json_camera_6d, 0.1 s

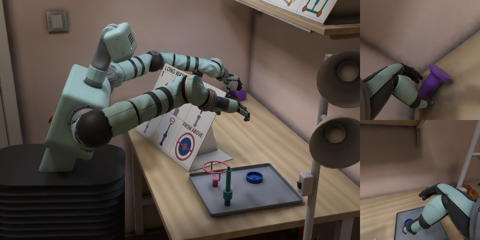R 157 -17 1445, 24 37 90, 94 13 -30, 72, tips 12 -3 104, 18 82 106, 3 82 105. L 265 -137 2332, 16 80 57, -77 46 -44, 48, tips 13 -9 104, 18 -70 105, 4 -70 105. Base. Camera 1555, 0 -92 -39
{"right": {"position": [0.157, -0.017, 1.445], "rotation": [0.228, -0.920, 0.319, 0.944, 0.128, -0.305], "gripper": 0.072, "thumb": [0.012, -0.003, 0.104], "index": [0.018, 0.082, 0.106], "middle": [0.003, 0.082, 0.105]}, "left": {"position": [0.265, -0.137, 2.332], "rotation": [0.616, 0.375, -0.693, -0.772, 0.461, -0.437], "gripper": 0.048, "thumb": [0.013, -0.009, 0.104], "index": [0.018, -0.070, 0.105], "middle": [0.004, -0.070, 0.105]}, "base": [0.000, 0.000, 0.000]}

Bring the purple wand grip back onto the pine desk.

{"right": {"position": [0.157, -0.017, 1.445], "rotation": [0.228, -0.920, 0.318, 0.944, 0.129, -0.305], "gripper": 0.072, "thumb": [0.013, -0.003, 0.104], "index": [0.018, 0.082, 0.106], "middle": [0.003, 0.082, 0.105]}, "left": {"position": [0.265, -0.131, 2.336], "rotation": [0.616, 0.375, -0.692, -0.772, 0.462, -0.437], "gripper": 0.047, "thumb": [0.013, -0.009, 0.105], "index": [0.018, -0.070, 0.105], "middle": [0.004, -0.070, 0.105]}, "base": [0.000, 0.000, 0.000]}
